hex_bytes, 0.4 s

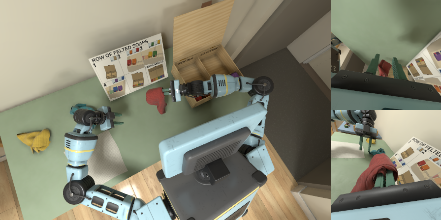R 45 839 363, -97 26 -5, -17 -48 86, 3. L -154 909 228, 59 79 17, -27 0 96, 36. Base. Camera 1868, 10 95 30, 99 -10 0

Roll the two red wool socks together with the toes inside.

82E8118007ED83782FF44800800800800800800ACD800800800
